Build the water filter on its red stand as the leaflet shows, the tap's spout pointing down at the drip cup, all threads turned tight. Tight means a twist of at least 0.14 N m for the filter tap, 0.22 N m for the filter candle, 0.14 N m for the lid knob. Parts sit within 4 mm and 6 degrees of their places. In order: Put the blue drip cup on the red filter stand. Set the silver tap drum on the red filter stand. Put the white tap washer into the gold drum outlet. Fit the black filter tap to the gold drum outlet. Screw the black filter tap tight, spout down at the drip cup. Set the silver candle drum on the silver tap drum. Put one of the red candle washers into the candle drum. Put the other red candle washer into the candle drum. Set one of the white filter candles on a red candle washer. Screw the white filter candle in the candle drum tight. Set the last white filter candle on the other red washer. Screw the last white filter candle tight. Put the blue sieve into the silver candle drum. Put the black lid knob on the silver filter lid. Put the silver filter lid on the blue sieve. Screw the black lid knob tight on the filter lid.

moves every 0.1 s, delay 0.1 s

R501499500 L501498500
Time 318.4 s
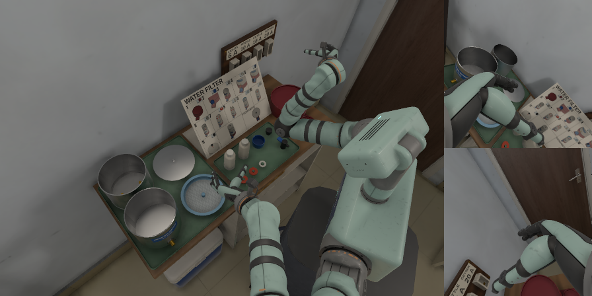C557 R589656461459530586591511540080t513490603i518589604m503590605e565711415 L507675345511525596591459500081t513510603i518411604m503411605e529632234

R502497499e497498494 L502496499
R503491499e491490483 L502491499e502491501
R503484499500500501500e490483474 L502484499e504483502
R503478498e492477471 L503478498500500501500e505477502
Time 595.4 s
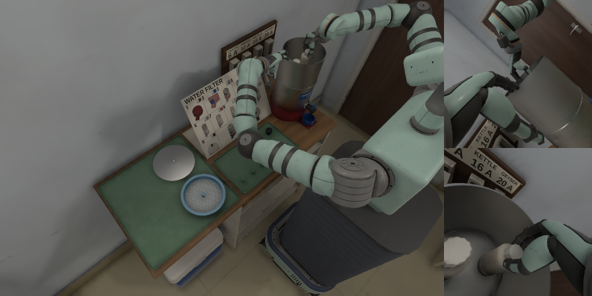C557 R594686496500600499474501597026t514520604i518558605m503559605e675635476 L560683469542581541442559443081t513510603i518416606m504411605e525675368

R501499499500452500500t500497500i500502500m500502500
R501498499500450501500t500496500i500503500m500503500
R500498499500450501500m500502500
R500499499500450500500t499498500i500502500
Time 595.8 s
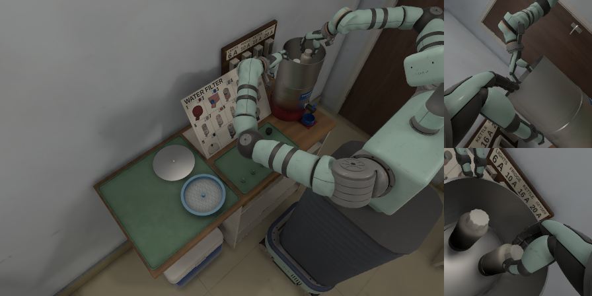C557 R594686496501600500415501553032t513517604i518561605m503562605e687639475 L560683469542581541442559443081t513510603i517416606m503411605e525675368

R500499499500451500500
R500498499499452501500
R500498499499467501500
R499499499500487501500
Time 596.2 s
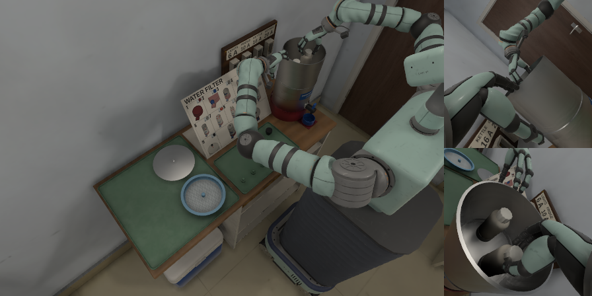C557 R594686496501600499400501491033t513516604i518562605m503562605e685645476 L560683469542581541442559443081t513510603i518416606m503411605e525675368

R500499499
hold
hold
hold
hold
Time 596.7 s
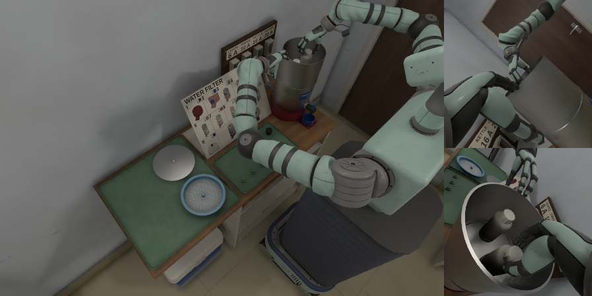C557 R594686496500600500401500489033t513516604i518562605m503562605e685645476 L560683469542581541442559443081t513510603i518416606m503411605e525675368

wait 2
R501499499500479500500t500504500i500496500m500497500
R501499499500460500500t500505500i500495500m500496500
R499498499500464500500t500505500
R499498499500477500500t500501500i500499500m500501501
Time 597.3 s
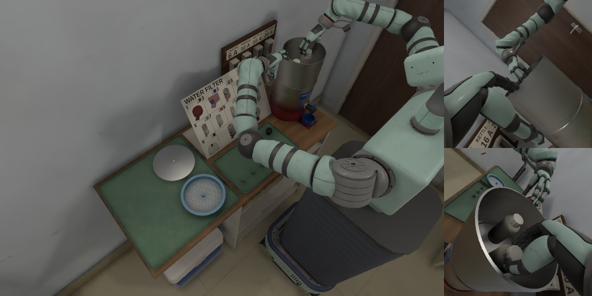C557 R594686496500600500414500450027t514518605i518558605m503559605e677649478 L560683469542581541442559443081t513510603i518416606m503411605e525675368

Rt499505499i500498499m500501500
R500498498501503500500t499510498i499496499m500499500
R500499499501522500500t499514497i499493498m500497499
R499499499500538500500
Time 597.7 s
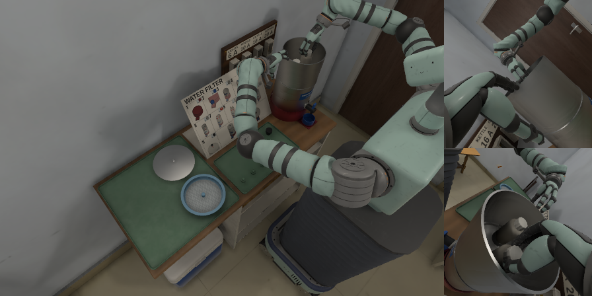C557 R594686496500600500411500455025t513520604i518556605m503559605e679649478 L560683469542581541442559443081t513510603i518417606m503411605e525675368

R499499499500544500500t501514496i500493498m500496499
R498499499500545500500
R498498499500545500500t502513497i500492498
R499498499500545500500
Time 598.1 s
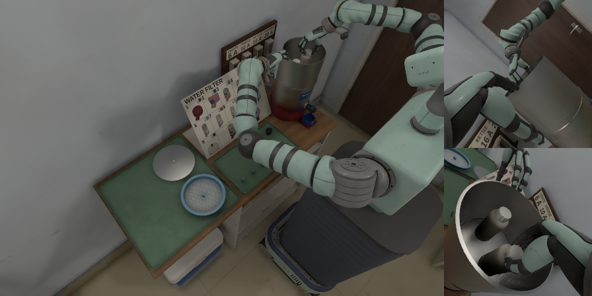C557 R594686496501600500402501521023t512521604i518555605m503558605e688642476 L560683469542581541442559443081t513510603i517417606m503411605e525675368

R499499500500545500500t503513497
R500499500500546500500
R500499499500546500500
R500499500501546500500e472489503
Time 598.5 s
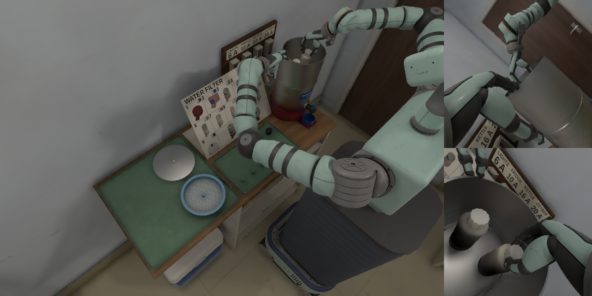C557 R594686496500600499438501579023t513522604i518556605m503558605e683637476 L560683469542581541442559443081t513510603i518416606m503411605e525675368

R500499500501546500500
R500498499500542499500
R501498499500526499500 Lm500499500
hold
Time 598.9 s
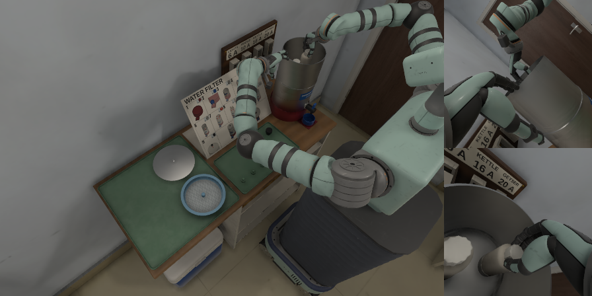C557 R594686496499600499490500599023t513522604i518556605m503558605e671632476 L560683469542581541442559443081t513510603i518416606m503411605e525675368

R501498499500502499500t504510498i499493498
Rt504508499i499494499m501498500
hold
Rt502506499i499495499
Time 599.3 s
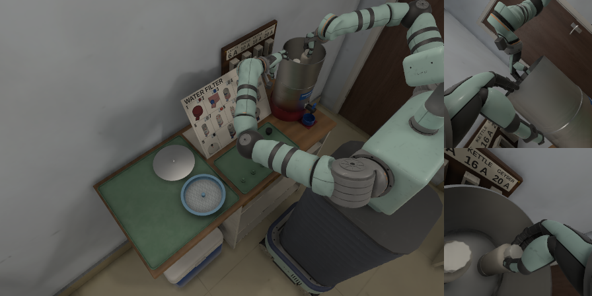C557 R594686496500600500491500600023t515521605i518557605m503558605e671632476 L560683469542581541442559443081t513510603i518416606m503410605e525675368

R500499499500497500500t500503499i500497499m500499499
R500499498500492500500t499500500i500500499m499500500
R500499498500477500500t499499500i500501500m499501500
R500499498500461500500t500498500i500501500m500502500
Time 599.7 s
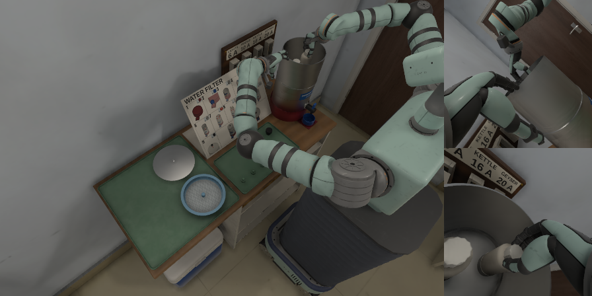C557 R594686496500600500474501597025t514521605i518558605m503559605e675634476 L560683469542581541442559443081t513510603i518416606m503410605e525675368

R501499498500453500500t500497500i500502500m500503500
R501499499500450500500t500496500i500503500m500503500
R501498499500450500500
R500498499499450501500t499498500i500502500
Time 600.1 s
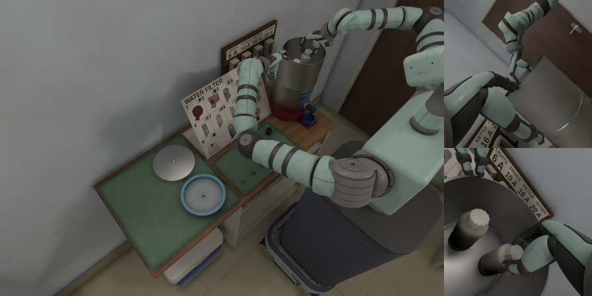C557 R594686496502600500416501554032t514517605i518561605m503562605e687639475 L560683469542581541442559443081t513510603i517416606m503410605e525675368

R500499500499450501500
R500499500500452501500i500501500m501500500
R500498499500467501500e491508503
R499498498500487501500
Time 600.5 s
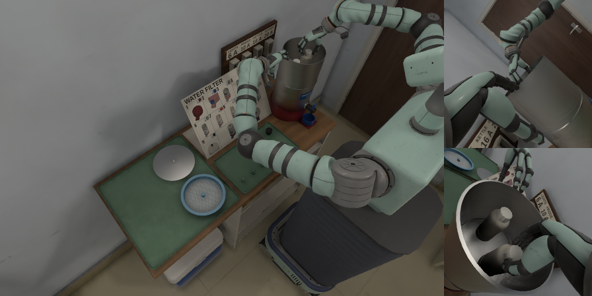C557 R594686496500600500400500492033t513516605i518562605m503563605e686644476 L560683469542581541442559443081t513510603i518416606m503410605e525675368

Rt499500500
hold
Rt499501500m500499500
R501499500500487499500t500506500i500496500m500495500
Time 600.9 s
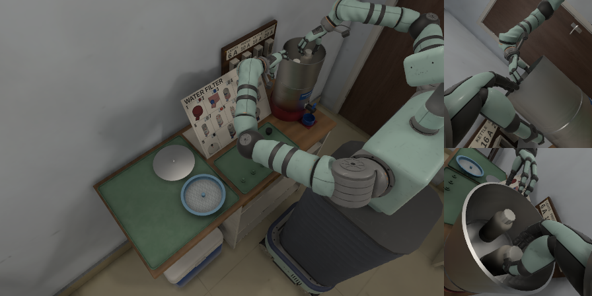C557 R594686496500600500401500489033t513516605i518562605m504563605e686644476 L560683469542581541442559443081t513510603i517416606m503410605e525675368

R501499500500466499500
R500499499500462500500t500502500i500496500m500495500
R499499499500472501500t500503499i499500500m500500499
R499498499500485500500t499507498i499498499m500500499
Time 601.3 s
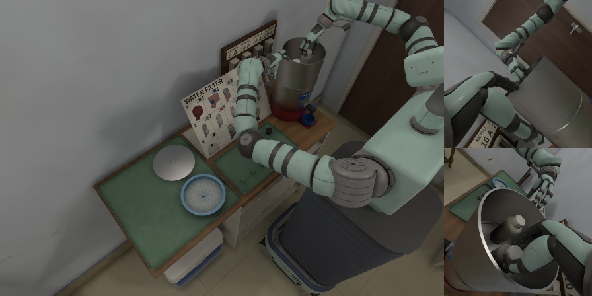C557 R594686496500600500416500446027t515518605i518558605m504557605e677648478 L560683469542581541442559443081t513510603i517416606m503410605e525675368

R500499499500497499500t499513497i499495499m500498499
R500499499500514499500t499515496i500494498
R499499498501532500500i500494499m500497500
R499499498501542500500t500514497m500496499
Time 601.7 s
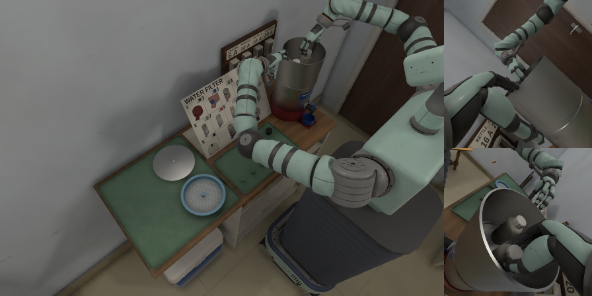C557 R594686496501600500407501463023t513521604i518556604m504557605e681647477 L560683469542581541442559443081t513510603i517417606m503410605e525675368

R499498499500545500500
R498499499500545500500t502514497i500494499
R498499499500545500500
R499499500500545500500
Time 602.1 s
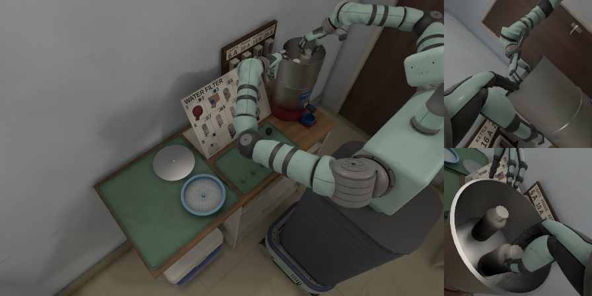C557 R594686496501600500405501531023t513521604i518556605m504558605e688640475 L560683469542581541442559443081t513510603i517417606m503410605e525675368

R500499500500546500500t503512497i499495499
R500499500500546500500t503510498i499496499
R500499500501546500500t503509498m500496499
R500499500501545500500t502508498e468486502
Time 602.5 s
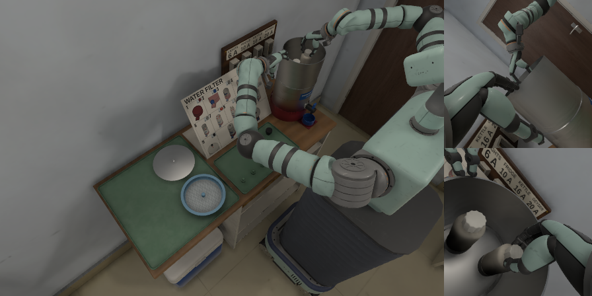C557 R594686496500600499447501585023t514522604i518557605m504558605e681635476 L560683469542581541442559443081t513510603i518416606m503410605e525675368

R500499499500545500500
R501499499500534499500
R501498499500515499500
R501498499500504499500t502510498i500494499
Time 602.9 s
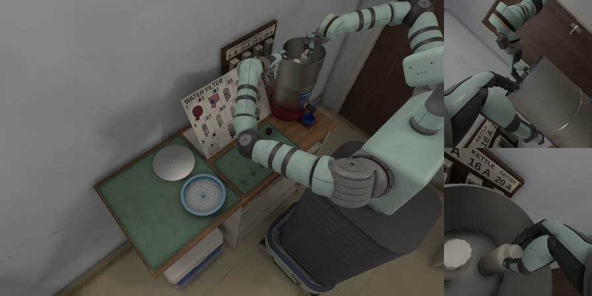C557 R594686496499600500491500600023t514522604i518557605m504558605e671630476 L560683469542581541442559443081t513510603i518416606m503410605e525675368

Rt501507499i500496499
hold
R501499499500498500500t501504499i500498499m500498499
R501499499500494500500t500501500i500499500m500499500
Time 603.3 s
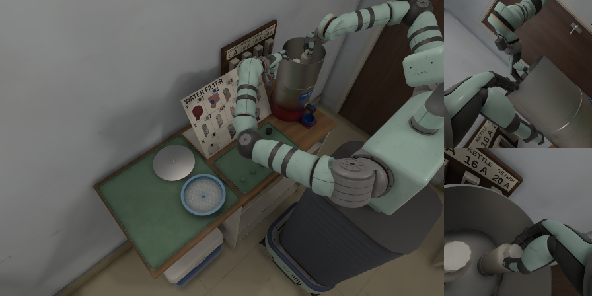C557 R594686496500600500490500600024t515521605i518558605m504558605e671631476 L560683469542581541442559443081t513510603i518416606m503410605e525675368

R500499498500484500500t500499500i500501500m500501500
R500499498500467500500t499498500i500501500m500502500
R500499498499455500500t499498500i500502500m500503500
R501499498500451500500t500497500i500503500m500503500
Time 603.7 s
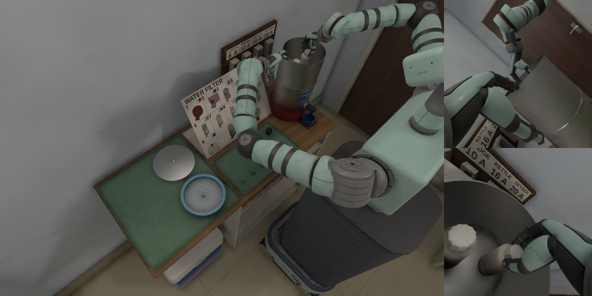C557 R594686496501600499448501585027t515520605i518559605m503560605e681635476 L560683469542581541442559443081t513510603i517416606m503410605e525675368

R501498499500450500500t500497500m500503500
R500498499500450500500t499497500m500501500
R500498500499450501500
R500499499499451501500i500501500
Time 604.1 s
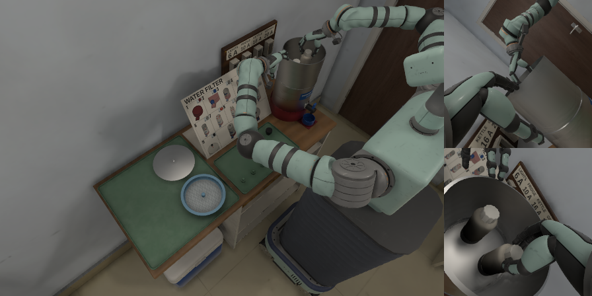C557 R594686496502600500403502526033t514517605i518562605m503563605e688640475 L560683469542581541442559443081t513510603i517416606m503410605e525675368

R499499499500460501500t499499500
R500498499500479501500
hold
hold
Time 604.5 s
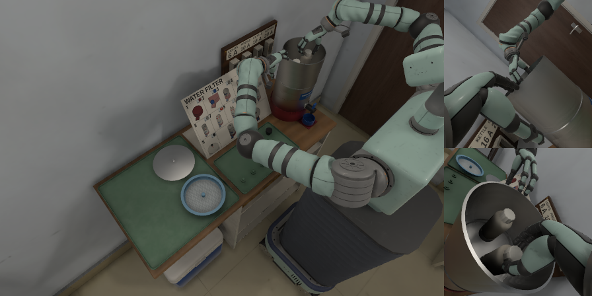C557 R594686496500600500401500489034t513516605i518563605m503563605e686644476 L560683469542581541442559443081t513510603i518416606m503410605e525675368

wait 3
R499499499
hold
hold
R500499499500479500500t499505500i500496500m500495500
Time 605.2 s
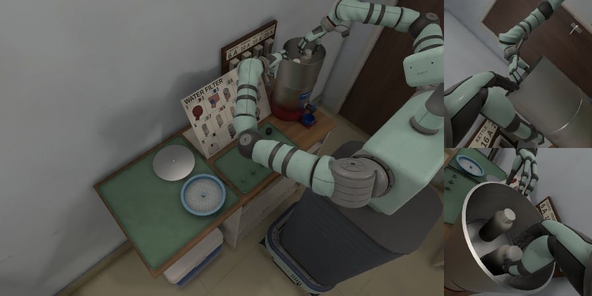C557 R594686496500600500401500489034t513516605i518563605m503563605e685644476 L560683469542581541442559443081t513510603i517416606m503410605e525675368

R501499499500460500500t499506500
R500499499500464500500i500495500m500495500
R499499498500477500500t500503499i499500500m500500499
R499498498t500507498i500498499m500500499
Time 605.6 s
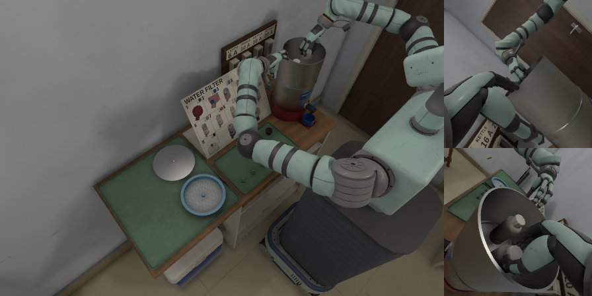C557 R594686496500600500415500447027t514518605i518558605m503558605e676648478 L560683469542581541442559443081t513510603i518416606m503410605e525675368

R499498499500503500500t500512497i500496499m500499499
R499499499500521500500t500515496i500494498m500497499
R499499499500537499500i500494499m500496500
R499498498500545499500t500514497e526483494
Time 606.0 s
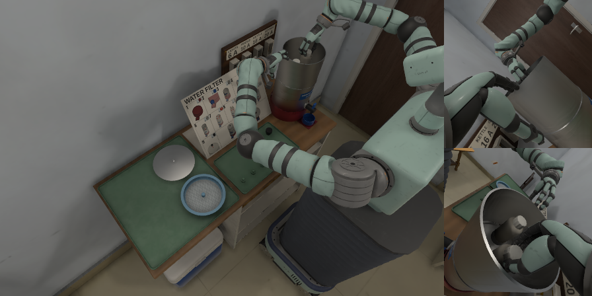C557 R594686496501600500408500461023t514520604i518556604m503557604e682646477 L560683469542581541442559443081t513510603i517417606m503410605e525675368

R499498498501546500500m500497499
R499498499501545501500t502513497i499495499
R499499499500545501500m500496499
R499499499500545500500
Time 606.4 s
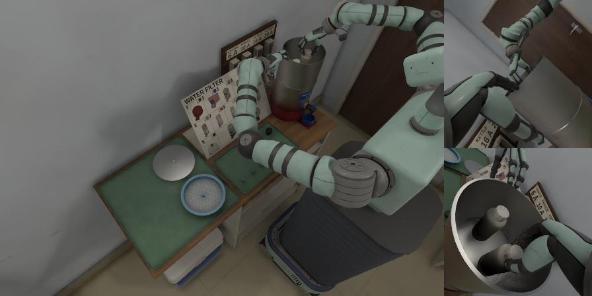C557 R594686496501600500405501530023t513521604i518556605m503558605e688638475 L560683469542581541442559443081t513510603i517417606m503410605e525675368

R499499499500545500500
R499499500500545500500
R500499500500546500500t503511497 Li501509501
R500499499500546499500t503510498
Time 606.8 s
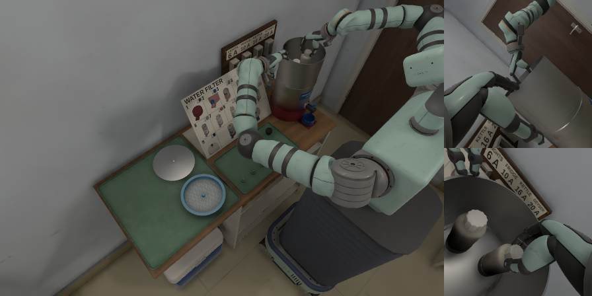C557 R594686496500600499445501583023t513522604i518557605m503558605e680634476 L560683469542581541442559443081t513510603i517416606m503410605e525675368

R500499499500543499500e462485500
R501498499501527499500 Li500510502
hold
hold
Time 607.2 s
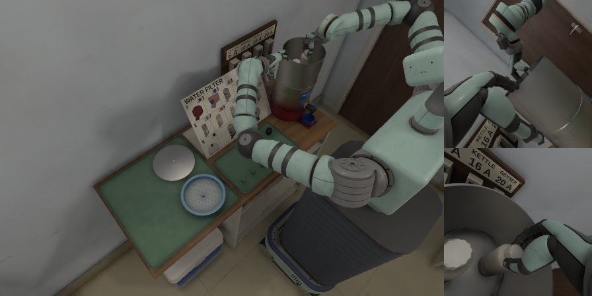C557 R594686496500600500491500600023t514522604i518557605m503558605e670630475 L560683469542581541442559443081t513510603i518416605m503410605e525675368

Rt501508498i500495499m501496499
hold
Rt500507498i500496499m500497499
R500499499500498500500t500504499i500498499m500498499
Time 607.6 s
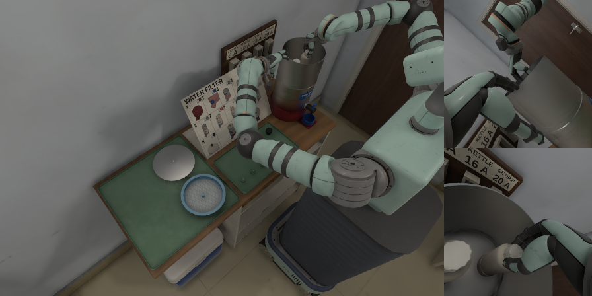C557 R594686496500600500491500600023t514522604i518557605m503558605e670630475 L560683469542581541442559443081t513510603i518416606m503410605e525675368

R500499499500495500500t500501500i499500500m500499500
R500498498499484500500t500499500i500501500m500501500
R500499498499467500500t500499500i500502500m500502500
R500499498500455500500t500498500i500502500m500502500
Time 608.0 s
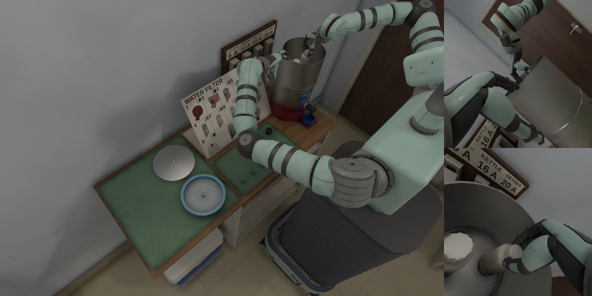C557 R594687496501600499465501594026t515520605i518559605m503559605e677633476 L560683469542581541442559443081t513510603i518416606m503410605e525675368

R501499498500451500500t500497500i500503500m500503500
R501499499500450500500t500496500i500502500m500503500
R500498499500450501500 Li500510502
R500498499499451501500t499498500i500501500
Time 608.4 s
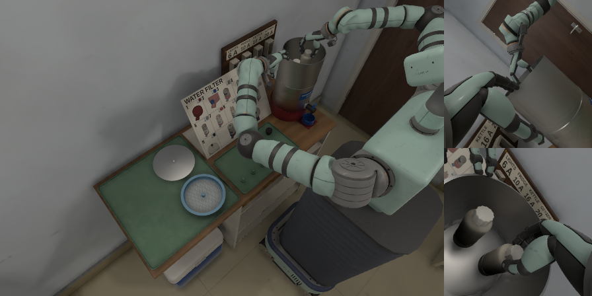C557 R594687496501600500410501544032t515517605i518561605m503563605e687638475 L560683469542581541442559443081t513510603i518416606m503410605e525675368

R500498499499451501500
R500498499500460501500t498500500
R500498499500479501500t499500500
hold
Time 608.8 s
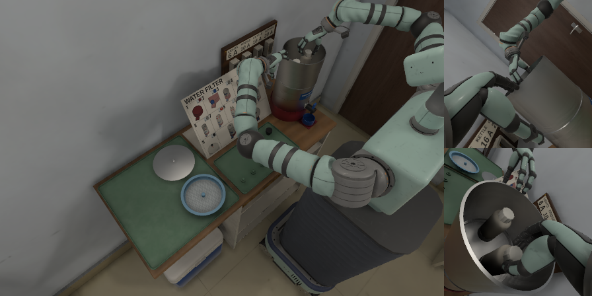C557 R594686496500600500401500490033t513516605i518562605m503563605e686643476 L560683469542581541442559443081t513510603i518416606m503410605e525675368

R500499499 Li499509501
hold
R500499499501497500500t500503500i500498500m500497500
R500499499501479500500t500505500i500496500m500495500
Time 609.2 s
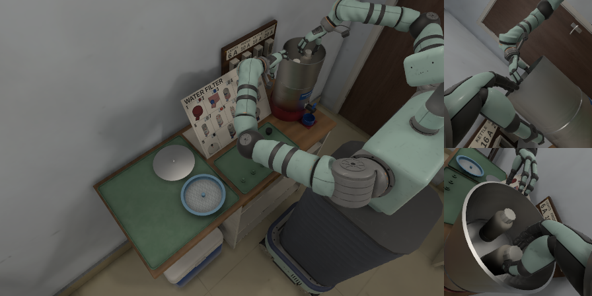C557 R594686496500600500401500487033t513517605i518562605m503563605e685643476 L561683469542581541442559443081t513510603i517416605m503410605e525675368

R500499499500462499500m500495500 Li500510502
R500499499500465500500t499500500i500498500m500498500
R499499499500477501500t499504499
R499499498500490500500t499509498i500497499m500499499
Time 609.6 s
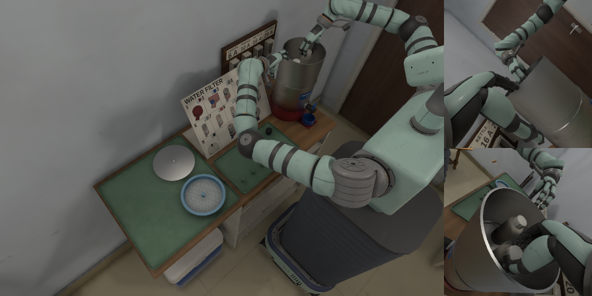C557 R594687496499600500417500444027t514518605i518558605m503558605e677648478 L560683469542581541442559443081t513510603i517416606m503410605e525675368

R499498498500503499500t500514497i500494499m501497499 Li500510502
R499498499500521499500t500514497
R499498499500538500500t500514497i500494499m500496499e524486496
R499498498501545500500t501515497
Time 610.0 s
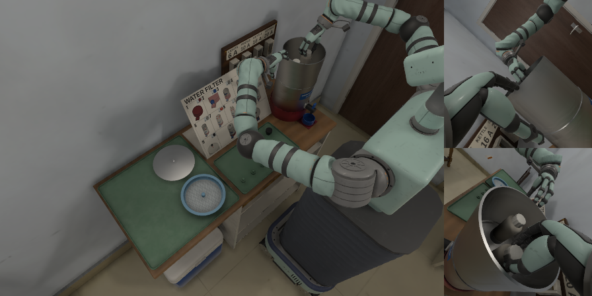C557 R594687496501600500405501470023t513520604i518556605m504557605e682645477 L560683469542581541442559443081t513510603i517417606m503410605e525675368

R499498498501545500500m500495499
R498498499500544501500i499494499
R498499499500545501500t502512497 Li501509501
R499499499500545500500t502510498i499496499m500496499
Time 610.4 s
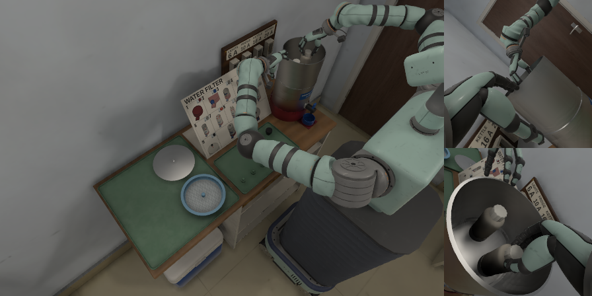C557 R594687496501600500407500537023t512521605i518556605m504558605e688637475 L560683469542581541442559443081t513510603i517417606m503410605e525675368

R500499500500546500500t502507498i500498499m500497499
R500499500500546500500t502505499i500499499m500498499
R500499500500546500500t502504499i500499500 Li500510502
R500499499500546499500t502506499i499497500m500496499
